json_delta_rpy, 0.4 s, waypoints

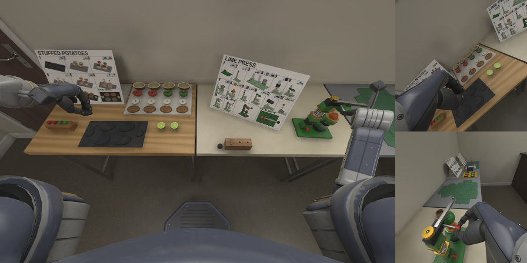R 486 -622 225, 68 -8 -72, -12 -99 0, 2, tips 16 35 125, 16 59 126, 6 45 63, -10 43 56, -22 42 50. L 399 358 334, 0 0 -100, -99 17 0, 0, tips 16 -49 121, 21 -54 126, 6 -47 124, -10 -43 56, -22 -42 51. Base. Head 0 58. Camera 101 0 699, 53 0 -85, 0 -100 0

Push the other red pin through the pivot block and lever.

{"right": {"position": {"x": 6.3, "y": -0.5, "z": -0.5}, "rotation": {"roll": 0.1, "pitch": 0.0, "yaw": -0.1}, "grip": 0.00, "thumb": {"thumb_x": 3.2, "thumb_y": 21.3, "thumb_z": -7.6}, "index": {"index_x": 3.6, "index_y": -21.1, "index_z": -9.3}, "ring": {"ring_x": -0.2, "ring_y": 0.3, "ring_z": -0.1}, "little": {"little_x": 0.4, "little_y": 0.0, "little_z": -0.1}}, "left": {"rotation": {"roll": -0.1, "pitch": 0.0, "yaw": 0.0}, "thumb": {"thumb_x": 3.6, "thumb_y": -25.5, "thumb_z": -14.6}, "index": {"index_x": -1.1, "index_y": 17.7, "index_z": -8.0}, "middle": {"middle_x": -2.1, "middle_y": 12.9, "middle_z": -8.1}, "ring": {"ring_x": -0.1, "ring_y": 0.0, "ring_z": 0.1}, "little": {"little_x": 0.4, "little_y": 0.0, "little_z": 0.0}}, "base": {"forward": 0.1, "left": -0.2, "turn_left": 0.0}}
